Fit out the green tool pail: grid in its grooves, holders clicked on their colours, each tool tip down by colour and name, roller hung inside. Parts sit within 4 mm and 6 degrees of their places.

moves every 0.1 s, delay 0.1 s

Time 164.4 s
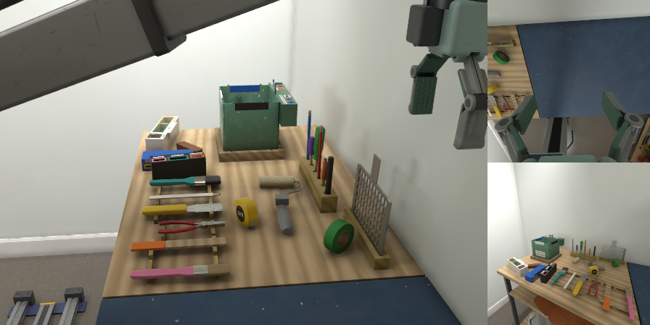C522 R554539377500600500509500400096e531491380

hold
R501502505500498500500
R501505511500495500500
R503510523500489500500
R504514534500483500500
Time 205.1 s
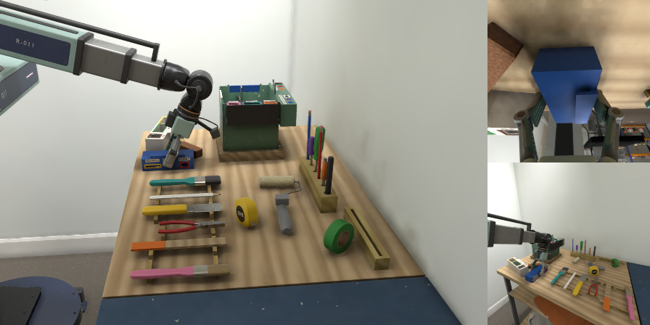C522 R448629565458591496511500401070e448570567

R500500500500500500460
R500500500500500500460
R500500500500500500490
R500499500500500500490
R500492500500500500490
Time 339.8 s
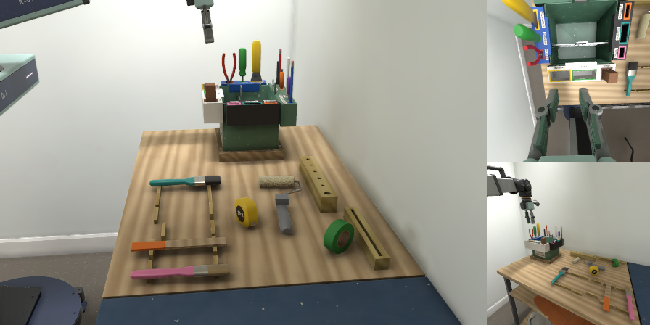C522 R475553604512599502510501400033e447501599

R483546444500500495500
R485547445500500495500
R486548445500500495500
R485548445500500495500
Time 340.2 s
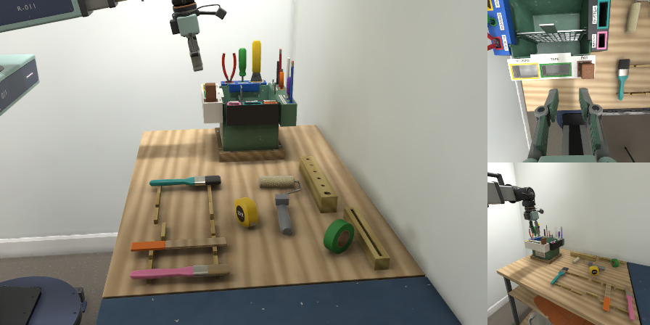C522 R468571582519598503510501401033e432519577

R485548445500500495500
R485547445500500495500
R486547445500500496500
R486547445499500496500
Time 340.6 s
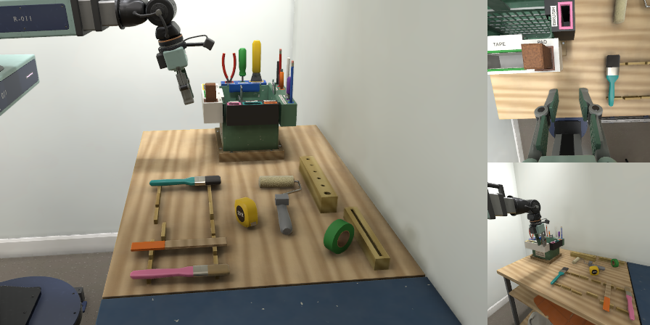C522 R463589562525597504511501401033e424534561

R486548445499500495500
R485547446500499495500
R485547447500500495500
R487543450500500496500
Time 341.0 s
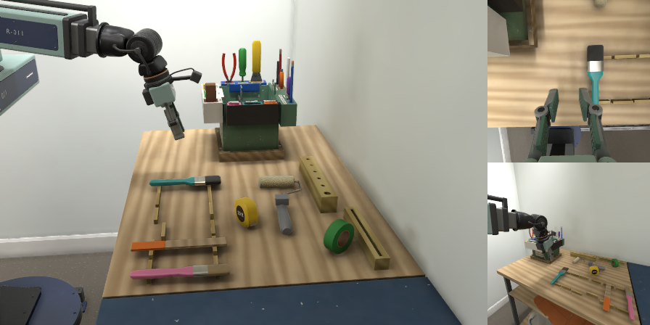C522 R458606543531595504511501401033e416548545

R489538457499500497500
R493530468499500498500
R498524481
R501517492500500499500
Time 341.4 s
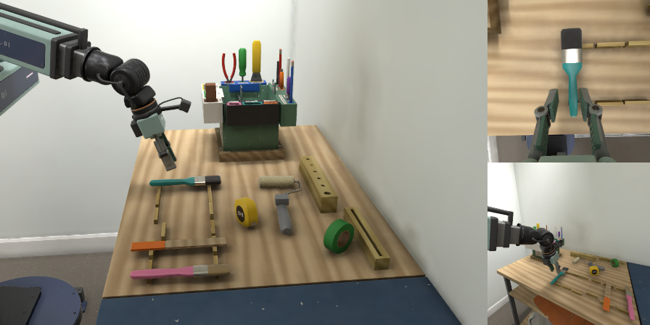C522 R455618530534594504511500401033e412558535

hold
hold
hold
R502505500
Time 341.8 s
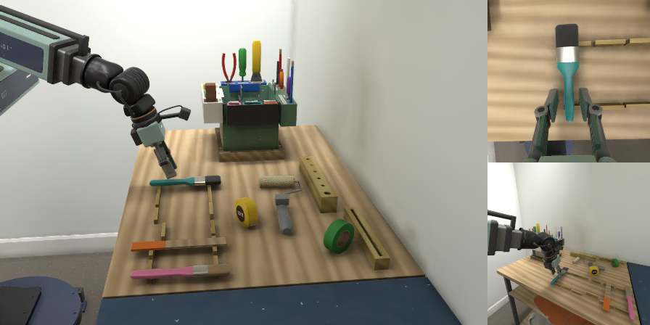C522 R455620529534594504511500401033e413560535

R504511501
R506517501500501501500
R508520501
R507520501
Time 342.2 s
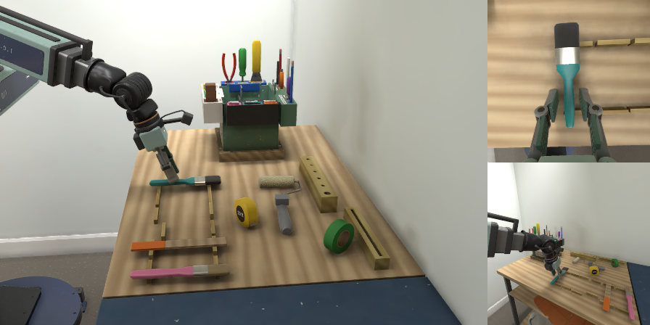C522 R457625530534594504511500401033e415564535

R506516501
hold
R501504500500500500467
hold
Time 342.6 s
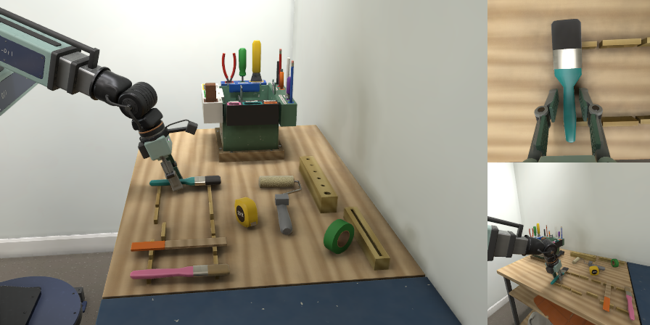C522 R458629530534594504510500401033e417568535

hold
hold
hold
hold
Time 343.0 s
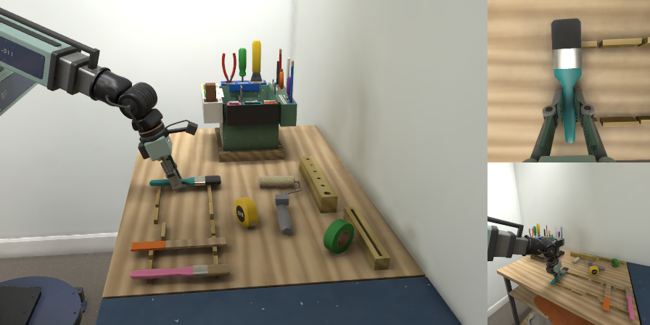C522 R458630530534594504511500401016e417568535

R500498500
R500491500
R501483501500501500500
R504473504503503503500
R510466509506507507500
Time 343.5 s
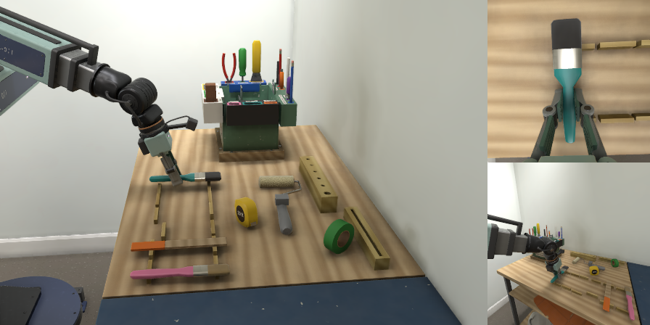C522 R459624530533594504509501400015e417564535

R519461516511512513500
R526459522515517518500
R531458527518520521500
R533457528520521523500
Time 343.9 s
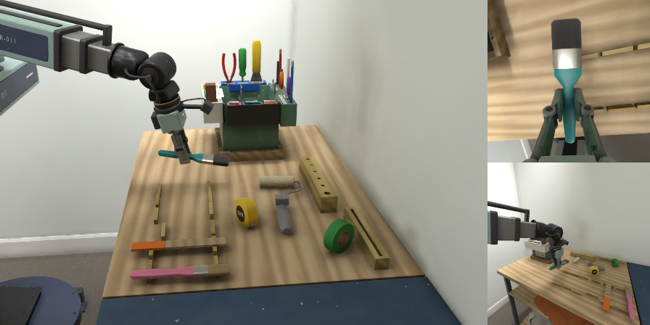C522 R465612536519597513493514401015e428554535

R534456529520522524500
R534455529521522524500
R534455529521522524500
R534455529521522523500
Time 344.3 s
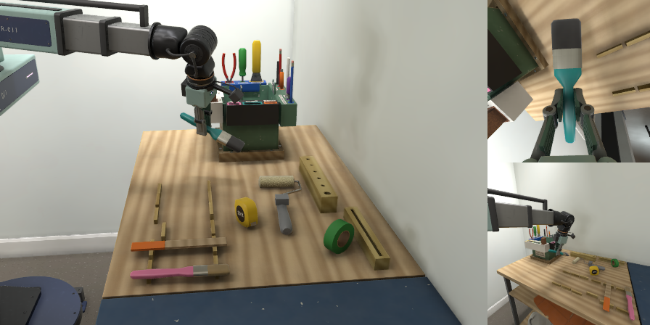C522 R479594547495593537456531416015e457540532

R534455529520522523500
R534455529520522524500
R534455529520522524500
R534455529521522524500
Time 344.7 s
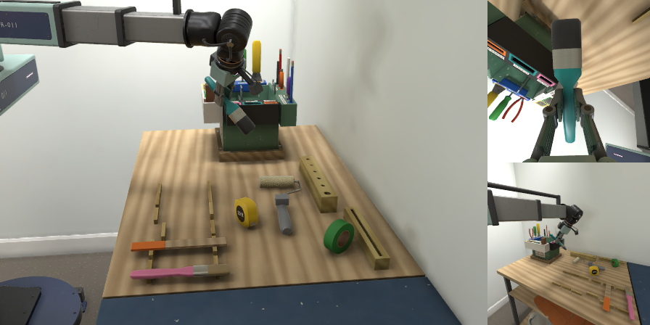C522 R491578558483577561427532440016e476534529

R533457528521522523500
R530459525520522523500
R526464521520522523500
R521469517519521523500
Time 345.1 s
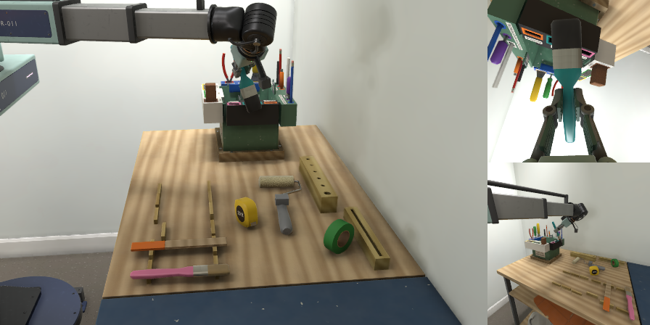C522 R501565566483557580409521465016e485532527

R517478513518519521500
R513486510515516517500
R508500506510511511500
R504510503
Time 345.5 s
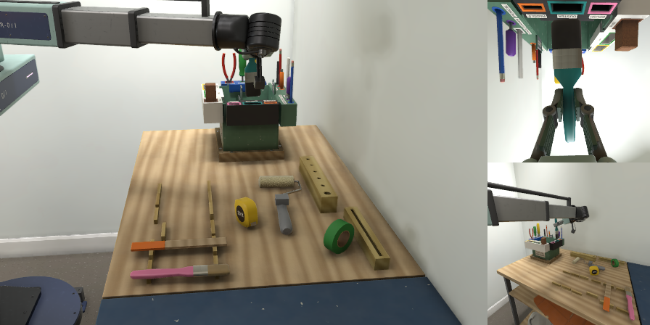C522 R507557571491536593401502489016e488535524

R501511501
hold
hold
hold
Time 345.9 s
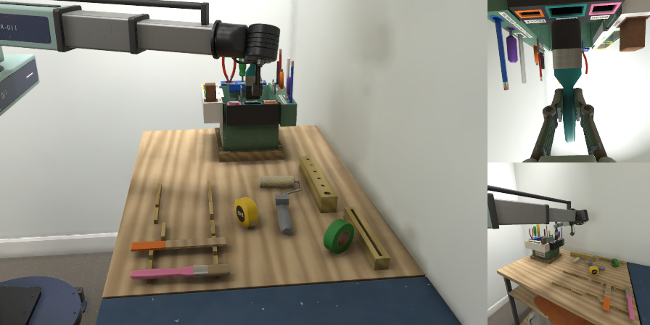C522 R507560571493534594400500492016e487540524

R499505499500501500500
R499510499
R499516499
R500519500
R500524500
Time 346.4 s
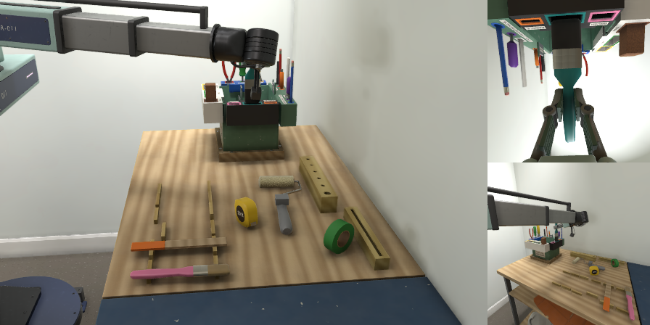C522 R507563571494533594400500493016e486543524

R500528500
R500528500
R500523500
R500514500
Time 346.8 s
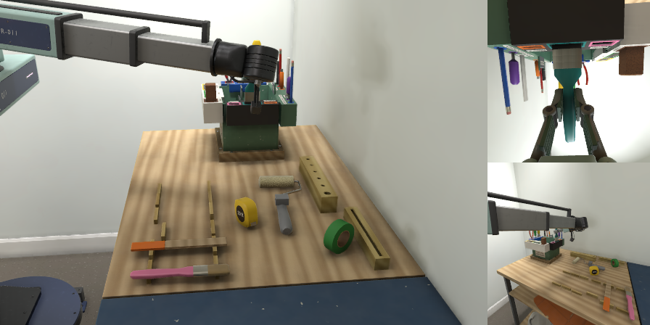C522 R507573571494533594400500493016e487553524

hold
hold
hold
R500501500500500500512
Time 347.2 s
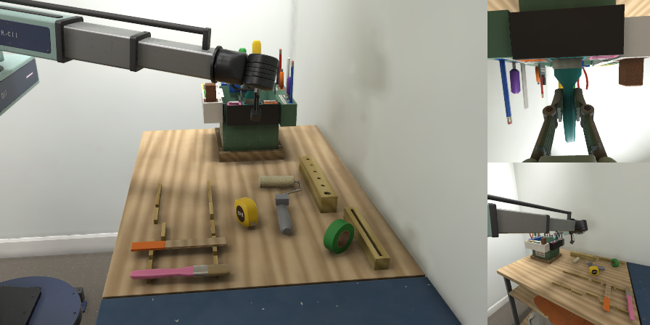C522 R507576571494533594400500493016e487554524

hold
hold
hold
R500498496
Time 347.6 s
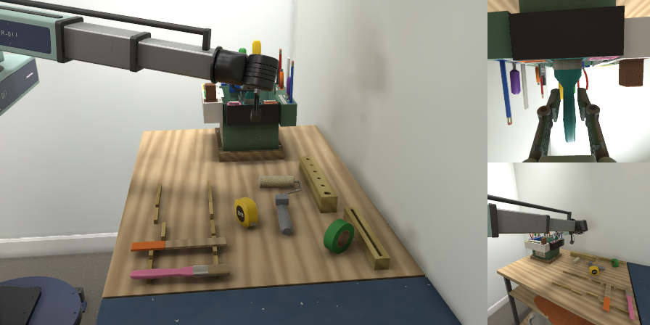C522 R507576571494533594400500493028e487554524

R501496489
R502494479
R504493470499501501500
R508497461496504502500
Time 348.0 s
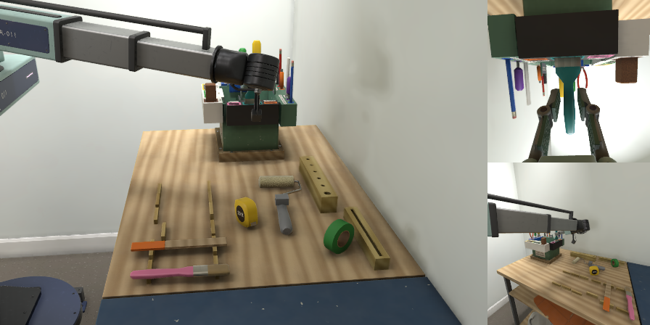C522 R508574565494534594400500494028e487552518

R514506453491508504500
R519515446486512506500
R523521440483515507500
R525523436482516508500
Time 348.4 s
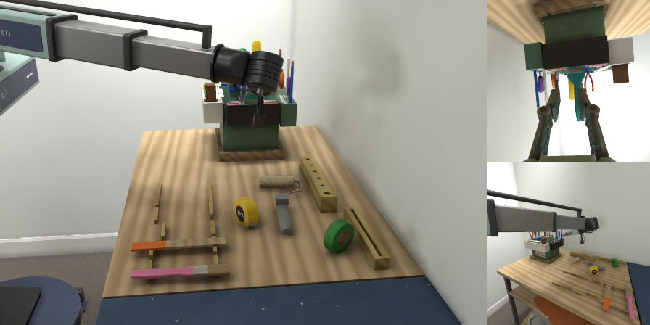C522 R514578547503547588400493507028e489549505

R526523434482516508500
R526523433481516508500
R526523434481517508500
R525523434481517508515
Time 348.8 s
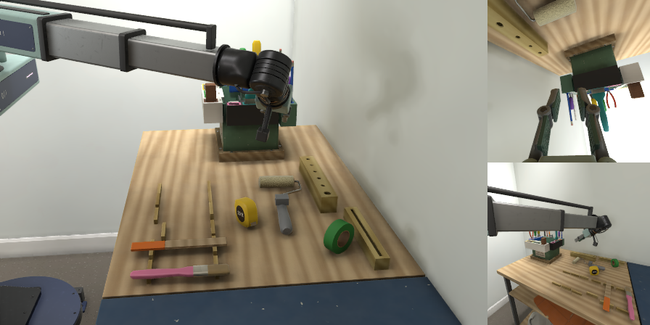C522 R523586523514566574405488529028e492547491

R525524434481517508500
R525524433481516508500
R525523433481516508500
R525523433481516508500
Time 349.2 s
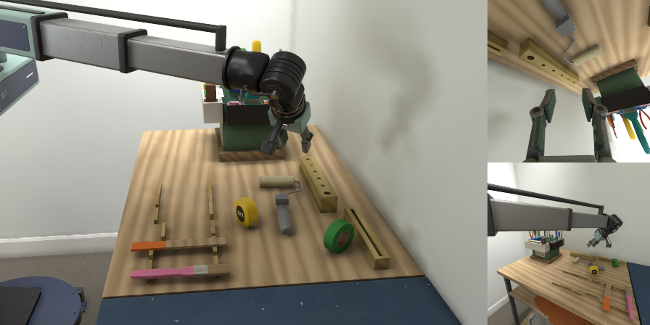C522 R532595499519582554414487550043e499546479

R525523434481517508500
R525523434481517508500
R524522435481516508500
R522521440483514507500
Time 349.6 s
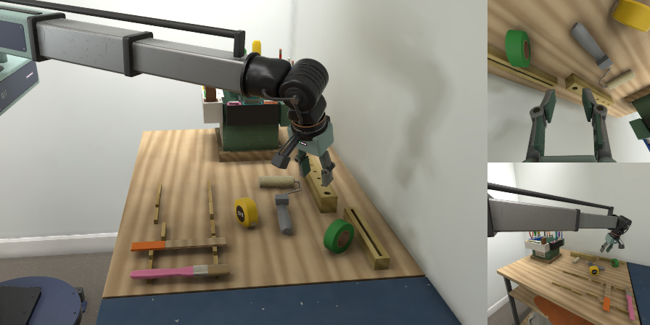C522 R541603475519594529428493569043e508548470

R519518448485513506500
R515517463489510504500
R510516479493506502500
R505514492496502501500
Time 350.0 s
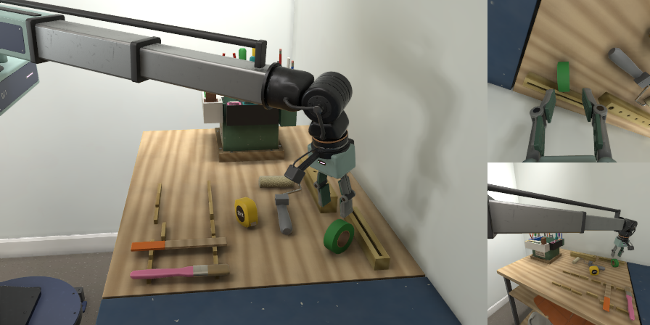C522 R547609460516598513437499578043e515552464

R502508498
hold
hold
hold
R501505501
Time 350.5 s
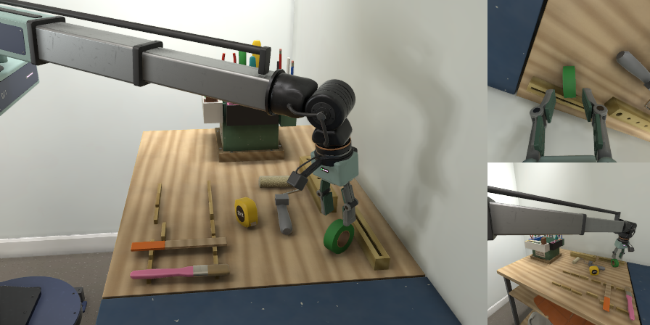C522 R547611459515598511438501578043e516553464

R502511502
R502518503
R503522503
R502520503
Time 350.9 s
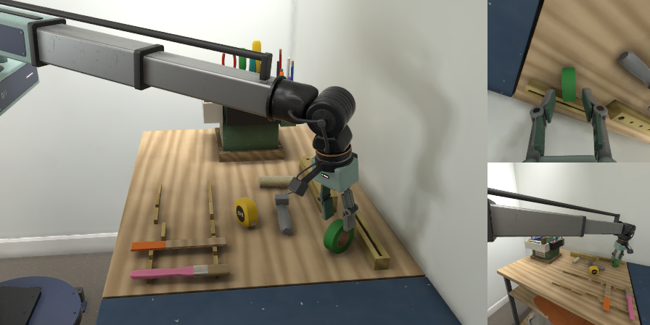C522 R548617460515598512438501578043e517558465

R502515502
R501509501
R500504500501500500460
R500501500501500500460
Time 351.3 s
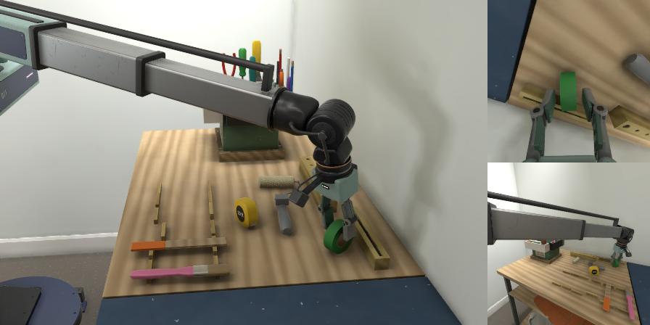C522 R548621461515598512438501578043e517561465

R500500500500500500460
R500500500500500500460
hold
hold
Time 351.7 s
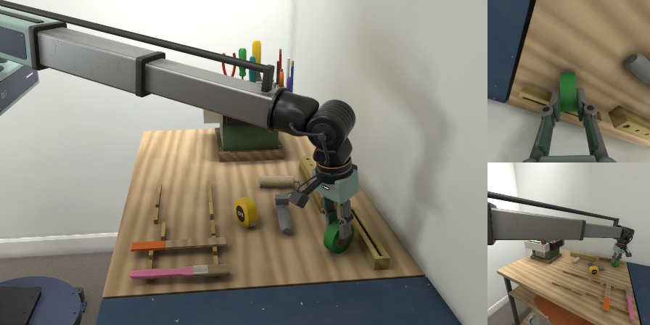C522 R548621461515598512438500578022e517562465

R500499500
R500492500
R500484503
R497477515499498501500
R493473530499495501500
